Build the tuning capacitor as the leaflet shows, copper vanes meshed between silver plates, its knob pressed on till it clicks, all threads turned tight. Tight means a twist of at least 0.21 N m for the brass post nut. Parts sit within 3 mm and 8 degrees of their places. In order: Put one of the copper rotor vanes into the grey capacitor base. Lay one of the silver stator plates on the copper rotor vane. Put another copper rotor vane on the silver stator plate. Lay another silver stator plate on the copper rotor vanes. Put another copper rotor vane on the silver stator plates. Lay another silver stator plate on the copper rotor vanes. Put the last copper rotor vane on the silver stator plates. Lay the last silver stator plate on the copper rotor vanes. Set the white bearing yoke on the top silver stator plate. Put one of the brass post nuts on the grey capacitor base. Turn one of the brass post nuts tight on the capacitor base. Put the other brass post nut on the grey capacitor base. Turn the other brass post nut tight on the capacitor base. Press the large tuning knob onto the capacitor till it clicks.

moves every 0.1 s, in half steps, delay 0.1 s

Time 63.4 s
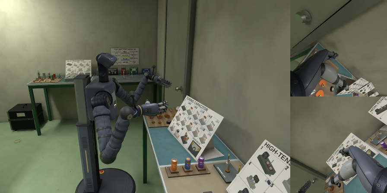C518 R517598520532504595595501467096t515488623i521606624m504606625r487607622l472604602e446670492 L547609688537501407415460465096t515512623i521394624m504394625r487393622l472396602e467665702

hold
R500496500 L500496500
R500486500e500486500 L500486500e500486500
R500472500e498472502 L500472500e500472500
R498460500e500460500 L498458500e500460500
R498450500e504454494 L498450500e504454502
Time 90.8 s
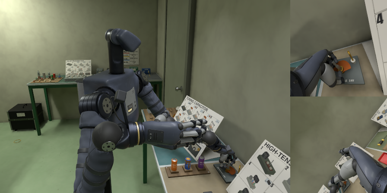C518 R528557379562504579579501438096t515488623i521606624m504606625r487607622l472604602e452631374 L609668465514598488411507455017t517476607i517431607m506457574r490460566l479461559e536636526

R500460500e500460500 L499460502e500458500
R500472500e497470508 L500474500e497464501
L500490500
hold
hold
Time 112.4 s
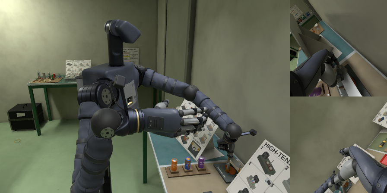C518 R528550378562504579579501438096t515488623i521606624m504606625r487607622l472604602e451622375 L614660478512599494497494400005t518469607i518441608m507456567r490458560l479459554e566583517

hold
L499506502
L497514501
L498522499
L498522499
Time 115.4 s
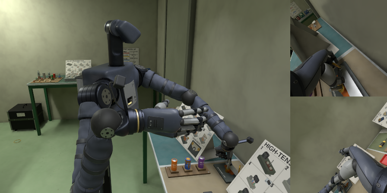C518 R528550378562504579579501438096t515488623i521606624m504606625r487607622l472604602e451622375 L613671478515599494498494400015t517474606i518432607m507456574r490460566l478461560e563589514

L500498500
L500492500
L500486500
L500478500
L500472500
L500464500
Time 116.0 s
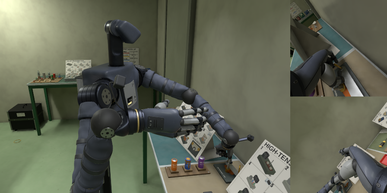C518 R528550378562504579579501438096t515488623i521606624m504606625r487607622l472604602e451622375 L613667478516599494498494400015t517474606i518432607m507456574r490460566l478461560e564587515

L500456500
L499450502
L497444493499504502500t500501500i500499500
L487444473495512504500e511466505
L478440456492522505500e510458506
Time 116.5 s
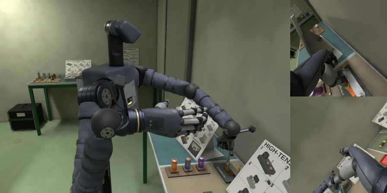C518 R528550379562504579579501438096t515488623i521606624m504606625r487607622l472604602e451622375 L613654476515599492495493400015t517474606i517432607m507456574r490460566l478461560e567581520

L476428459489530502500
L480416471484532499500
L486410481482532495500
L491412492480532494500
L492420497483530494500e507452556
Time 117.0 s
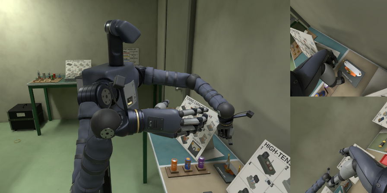C518 R528550378562504579579501438096t515488623i521606624m504606625r487607622l472604602e451622375 L608633467512596476468481407016t517475606i517431607m507456574r490460566l478461560e571569528

L496436500487522494500
L497466498492512497500
hold
hold
hold
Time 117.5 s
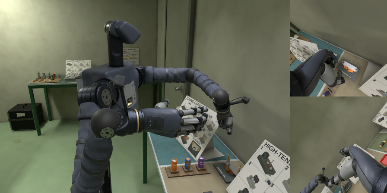C518 R528550378562504579579501438096t515488623i521606624m504606625r487607622l472604602e452622374 L607622466511594466455474415016t517475606i517431607m507456574r490460566l478461560e571562538

hold
hold
L500498500500502500500
L497498501497506501500
L495494504496514502500e499514521
L492488509495522504500e496528536
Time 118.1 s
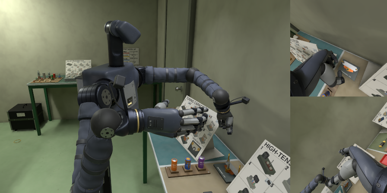C518 R528550378562504579579501438096t515488623i521606624m504606625r487607622l472604602e451622374 L607622466510594466454474415016t517475606i517431607m507456574r490460566l478461560e571562539

L493482515492530502500e493536548
L495472523489536498500e488540564
L500462533493540493500e484538570
L506450546494542487500e477540578
L511442561497542479500e470538585
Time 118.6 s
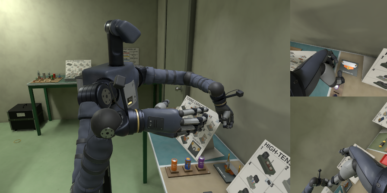C518 R528550378562504579579502438096t515488623i521606624m504606625r487607622l472604602e451622375 L605616470500591459434469432016t517475606i517431607m507456574r490460566l478461560e569571553

L513434577502540471500e463532588
L513428591508536465500e458526585
L512424597515532462500e455518583
L507426597520526461500e455514571
L503428592524520463500e457508565
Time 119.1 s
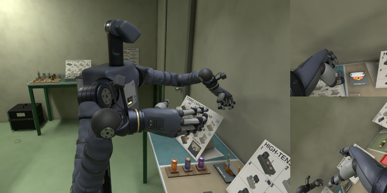C518 R528550379562504579579501438096t515488623i521606624m504606625r487607622l472604602e451622375 L609597493510592462407495463016t517475606i517431607m507456574r490460566l478461560e559579575

L498436582526516467500e460502555
L495444568525512471500e466498547
L496458552519508477500e472496532
L496472533514504485500e484500518
L498486515507502493500
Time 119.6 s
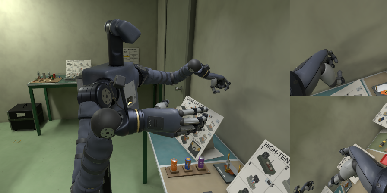C518 R528550379562504579579501438096t515488623i521606624m504606625r487607622l472604602e451622375 L609580514533592479407529479016t517475606i517431607m507456574r490460566l478461560e548579589

hold
hold
hold
hold
L499500502
L499502502
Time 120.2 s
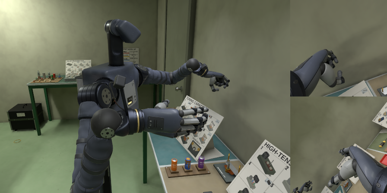C518 R528550378562504579579502438096t515488623i521606624m504606625r487607622l472604602e451622375 L609579516536592482407533481016t517475606i517431607m507456574r490460566l478461560e547579590

L500504504501500503500
L499504509500500504500e496508502
L499506513500500504500e494520498
L497510517498500506500e491524499
L496512521498500506500e486518508
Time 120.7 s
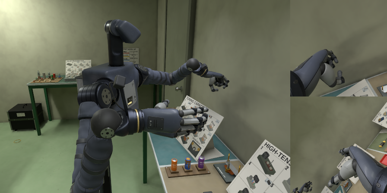C518 R528550378562504579579501438096t515488623i521606624m504606625r487607622l472604602e451622375 L608580518534592481407530481016t517475606i517431607m507456574r490460566l478461560e546581591

L494514525499502509500e483520508
L493514529499502509500e481526507
L495516535498500511500e479528508
L493518541500500512500e475528510
L490520546500500512500e471528512
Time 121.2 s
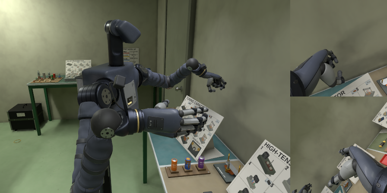C518 R528550378562504579579502438096t515488623i521606624m504606625r487607622l472604602e451622375 L607583525526594480404522481016t517475606i517431607m507456574r490460566l478461560e541587593

L487522554500500512500e465530514
L486520560501500510500e462528516
L484520563501500510500e459524517
L482520566501500510500e456522517
L477518570502498511500e455518519
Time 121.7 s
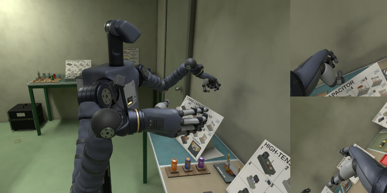C518 R528550378562504579579501438096t515488623i521606624m504606625r487607622l472604602e451622375 L603589538517596479403513482016t517475606i517431607m507456574r490460566l478461560e531595597

L475516574504498509500e452514519
L471512576504498509500e448512522
L468510577505498508500e448504522
L466506576507500507500e448500522
L465502575507500507500e451496521
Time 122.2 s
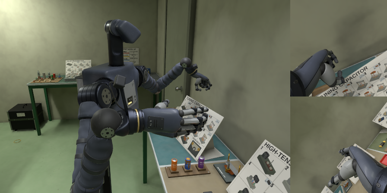C518 R528550379562504579579501438096t515488623i521606624m504606625r487607622l472604602e451622375 L595593560508598481402504481016t517475606i517431607m507456574r490460566l478461560e518599602

L463498574507498507500e451494521
L462496568508498505500e452490519
L462492564510500504500e455486519
L463488559510500504500e458484518
L466486554510500504500e462482516
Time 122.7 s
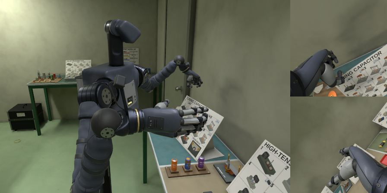C518 R528550379562504579579501438096t515488623i521606624m504606625r487607622l472604602e451622375 L585593580503599488402501480016t517475606i517431607m507456574r490460566l478461560e504598607

L468486546510500504500e465482514
L472486541508502503500e469484511
L474484533508502503500e475484510
L477486528508500503500e477486509
L482488522506500502500e484488506
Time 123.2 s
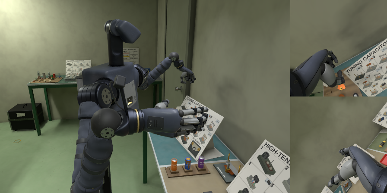C518 R528550379562504579579501438096t515488623i521606624m504606625r487607622l472604602e451622375 L576589593501600496402500481016t517475606i517431607m507456574r490460566l478461560e495593610

L487490518504500500500e488492504
L493492512e491494504
L497498505502502501500
hold
L500500500
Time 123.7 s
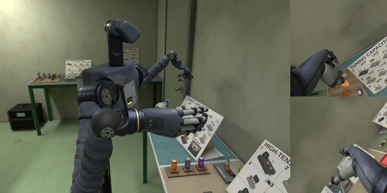C518 R528550379562504579579501438096t515488623i521606624m504606625r487607622l472604602e451622375 L573587597500600500402500482016t517475606i517431607m507456574r490460566l478461560e492591612

hold
hold
L479520518498498499500
L458542537497496498500
L443556549498494496500
L439560556498494496500
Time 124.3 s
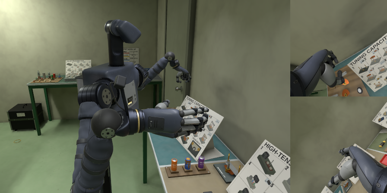C518 R528550378562504579579502438096t515488623i521606624m504606625r487607622l472604602e451622375 L570590599500600499402500481016t517475606i517431607m507456574r490460566l478461560e486597609

L438562558495496497500
L439562556495496497500e427544454
L439564556497494498500
L438564558497494498500
L438564558497494498500
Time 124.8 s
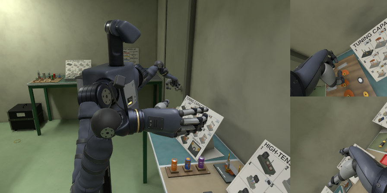C518 R528550379562504579579501438096t515488623i521606624m504606625r487607622l472604602e451622375 L552608615504600495403503476016t517475606i517431607m507456574r490460566l478461560e467611597

L439566556497496498500
L444570552497496498500
L447574550497496498500
L452580546498496496500
L457586539498496496500
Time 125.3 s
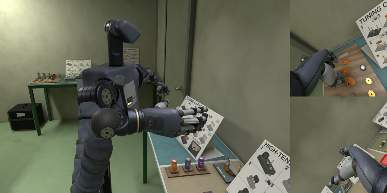C518 R527550379562504579579501438096t515488623i521606624m504606625r487607622l472604602e451622375 L537625629507599492404504472016t517475606i517431607m507456574r490460566l478461560e456617585

L466592531498496499500
L476596523
L487592513
L495582504
L498568499500500500500
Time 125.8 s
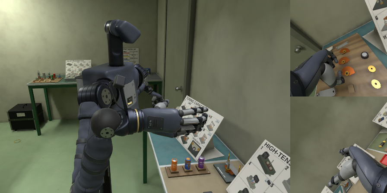C518 R528550379562504579579501438096t515488623i521606624m504606625r487607622l472604602e451622375 L527652637509599490405505469016t517475606i517431607m507456574r490460566l478461560e454623576

L498552499
L500532500
L502514501
hold
hold
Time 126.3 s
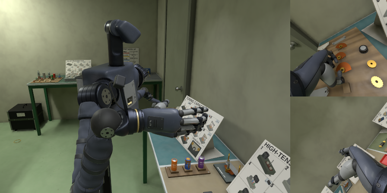C518 R528550379562504579579501438096t515488623i521606624m504606625r487607622l472604602e451622375 L527664637509599490405505469016t517475606i517431607m507456574r490460566l478461560e456626573

hold
hold
L501514503
L503528507
L506534506
L506532506500502500500
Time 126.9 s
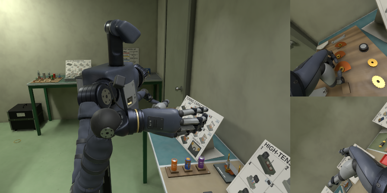C518 R527550378562504579579501438096t515488623i521606624m504606625r487607622l472604602e451622375 L527667638509599490405505469016t517475606i517431607m507456574r490460566l478461560e457626573

L502532504
L502532501e514510492
L500526500
L500516500
L500508500
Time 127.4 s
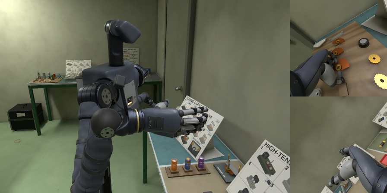C518 R528550379562504579579501438096t515488623i521606624m504606625r487607622l472604602e451622375 L528676639508599490405505470016t517475606i517431607m507456574r490460566l478461560e460628572

hold
hold
Lt501496500i500504500
hold
Lt500496500i500505500
Li500504500
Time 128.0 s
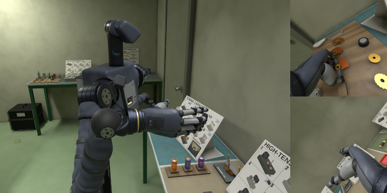C518 R528550379562504579579501438096t515488623i521606624m504606625r487607622l472604602e451622375 L528676639508599490405505470011t518472606i518435607m507456574r490460566l478461560e460628572

Lt500498500i501504500
Lt500502500i500501500
Lt500499499i500502499m500500499r500500499l501500499
Lt500496498i500504498m500500497r500500497l501500497
Lt501495498
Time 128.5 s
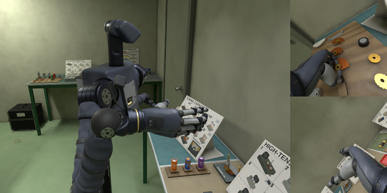C518 R528550379562504579579501438096t515488623i521606624m504606625r487607622l472604602e451622375 L528676639508599490405505470010t517471606i518437607m507456573r490460565l479461559e460628572

L500494500t501494498i501506498m500500497r500500497l501500497
L500488500m500500497r500500497l501500497
L500482500i501507498m500500497r500500497
L500478500m500500497r500500497l500500498
L500472500m500500497r500500497l500500498
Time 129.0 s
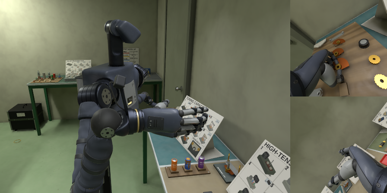C518 R528550379562504579579501438096t515488623i521606624m504606625r487607622l472604602e451622375 L528674639508599490405505470008t518470607i518438608m507456568r491460560l480461555e460628572

L500474500
L500484500t500494497m500500497r499499498l500499498
hold
hold
Lm500499498r500498499l500499499
L499496497
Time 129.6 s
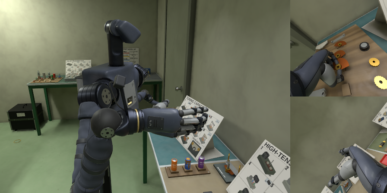C518 R528550379562504579579501438096t515488623i521606624m504606625r487607622l472604602e451622375 L528669639508599490405505470008t518470607i518438608m507456564r490460557l479460552e458627573

L501476487501504498500t500495498i501506497l500499499
L501458472501508498500t500496498r500498499
L504448448500516496500i501505498
L508448424502522494500
L510450409502526494500t500497498
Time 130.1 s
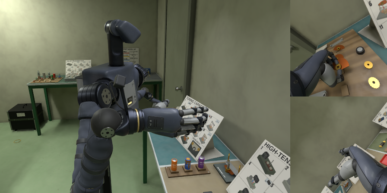C518 R528550379562504579579501438096t515488623i521606624m504606625r487607622l472604602e451622375 L529663635509599490404506474009t518470607i518438608m507455562r490457556l478459551e455626571

L513452401502528494500m500500501r500500501l500500501
L520454401500528496500e486504474
L527456401498526499500e496504483
L534458401496524502500
L538460403495524504500r500501500
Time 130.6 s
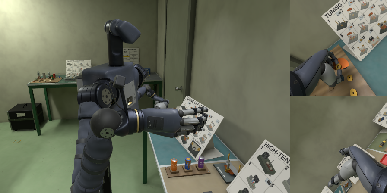C518 R527550378562504579579501438096t515488623i521606624m504606625r487607622l472604602e451622375 L533650610511599490401511498009t518470607i518438608m507455563r490457557l478459551e450627564

L543462406495522504500m500500501
L547464407496520507500
L548464405495518508500
L550464406493518507500e556512531
L550466406493518507500e568512531
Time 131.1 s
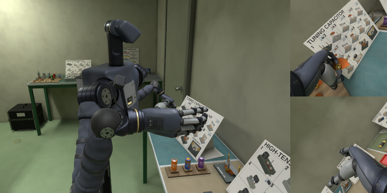C518 R527550379562504579579501438096t515488623i521606624m504606625r487607622l472604602e451622375 L544640583504599485402506518009t518470607i518438608m507455564r490458557l478459552e456627569

L550466406493518507500
L549466408493516507500
L547470407492512505500
L545474403493508503500
L542476399494506501500
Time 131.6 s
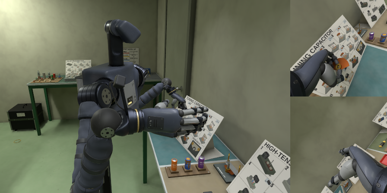C518 R528550379562504579579501438096t515488623i521606624m504606625r487607622l472604602e451622375 L558630555493597479406501534009t518470607i518438608m507455564r490458557l478459552e476629578

L541478398496502500500e581512485
L539482397495498497500e576516470
L536488398496492495500e567516462
L533492395496488495500e560518453
L531494394497486493500e556518441
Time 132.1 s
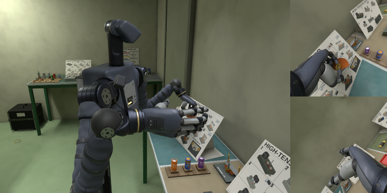C518 R528550379562504579579502438096t515488623i521606624m504606625r487607622l472604602e451622375 L570625527493597476406502534009t518470607i518438608m507455564r490458557l478459552e497633573

L530496393498484492500e551518431
L530498393495482492500
L531500394495482492500
L535504397497480493500
L539508397500476496500
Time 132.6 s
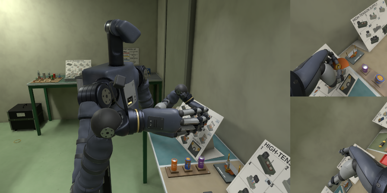C518 R528550378562504579579501438096t515488623i521606624m504606625r487607622l472604602e451622375 L579624498503596473402509519009t518470607i518438608m507455564r490458557l478459552e511637555

L546518401501472498500e551492431
L552526410503468499500e567476457
L559534433505464503500e570470468
L560540453507462507500e565466465
L556546467509464508500e560466469
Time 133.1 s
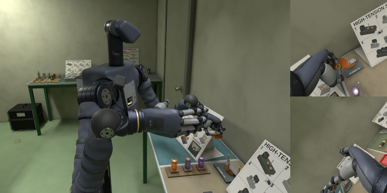C518 R528550378562504579579502438096t515488623i521606624m504606625r487607622l472604602e451622375 L591629475510597476401510496009t518470607i518438608m507455564r490458557l478459552e527633537

L555546473509464508500e554464468
L551546480507466507500e537472460
L547546482508470505500
L534548488505480503500
L519544493503488502500
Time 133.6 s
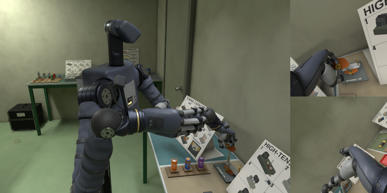C518 R528550378562504579579502438096t515488623i521606624m504606625r487607622l472604602e451622375 L607643467509599489408504461009t518470607i518438608m507455564r490458557l478459552e539625526

L507532500502494501500
L502514501
hold
hold
hold
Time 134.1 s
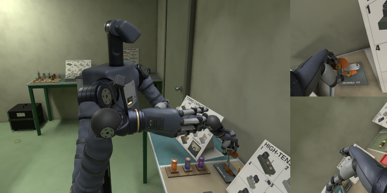C518 R528550379562504579579501438096t515488623i521606624m504606625r487607622l472604602e451622375 L610650466509599491410504456009t518470607i518438608m507455564r490458557l478459552e538625523

L498514496498498496500
L496526495497498493500
L496532495497498493500
L499530497
L498526499
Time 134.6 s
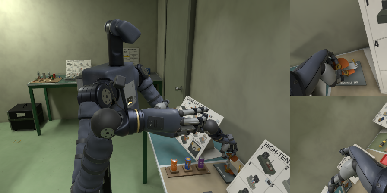C518 R528550378562504579579501438096t515488623i521606624m504606625r487607622l472604602e451622375 L609655465512599489411506455009t518470607i518438608m507455564r490458557l478459552e536627524

L498518499
L500510500
hold
hold
hold
L500514500500502500500
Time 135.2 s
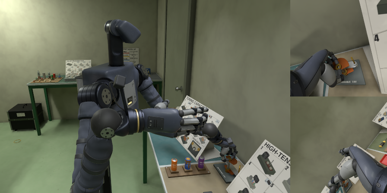C518 R528550378562504579579501438096t515488623i521606624m504606625r487607622l472604602e451622375 L609659464513599489411506455009t518470607i518438608m507455564r490458557l478459552e534628524

L500530500501504503500
L500538500
L500536500500502500500
L500536500
L500534500t500498499i501504498e500500504
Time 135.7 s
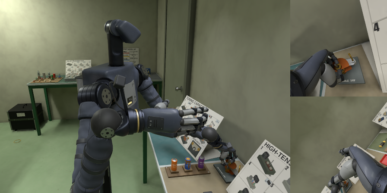C518 R528550378562504579579501438096t515488623i521606624m504606625r487607622l472604602e451622375 L609666464511599489410505457009t518470607i518438608m507455564r490458557l478459552e533629524

L500522500t500499500i500501500
L502510501t500501500i500499500
Lt500502500i500498500
Lt500504501i500497500
L500500500t499505501i499496500
